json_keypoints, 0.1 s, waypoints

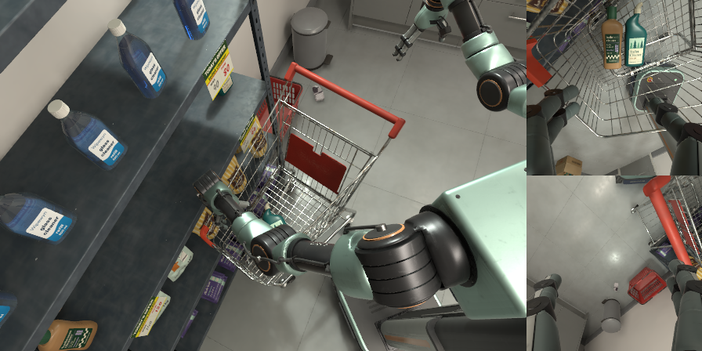R 657 -237 1162, 0 0 -100, 0 100 0, 126, tips 0 -75 146, 12 74 147, -12 74 147. L 444 500 893, -19 -10 -98, 1 -99 10, 86, tips 0 52 146, 12 -51 147, -12 -51 147. Camera 41 387 1987, 43 -2 -90, -33 -93 -13
{"right": {"points": [657.2, -236.9, 1282.3, 656.9, -310.3, 1162.5, 657.0, -164.2, 1162.2], "thumb": [0.0, -74.9, 145.6], "index": [11.5, 73.6, 146.7], "middle": [-11.5, 73.6, 146.7]}, "left": {"points": [466.4, 512.1, 1009.9, 444.3, 446.9, 898.2, 443.2, 552.2, 887.2], "thumb": [0.0, 52.2, 146.2], "index": [11.5, -50.8, 146.9], "middle": [-11.5, -50.8, 146.9]}}

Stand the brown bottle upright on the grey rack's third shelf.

{"right": {"points": [656.8, -236.5, 1282.4, 656.6, -309.7, 1162.5, 656.7, -163.6, 1162.3]}, "left": {"points": [469.8, 502.1, 995.4, 442.2, 430.4, 889.2, 435.3, 534.7, 873.2], "thumb": [0.0, 53.1, 146.1], "index": [11.5, -51.2, 146.9], "middle": [-11.5, -51.2, 146.9]}}
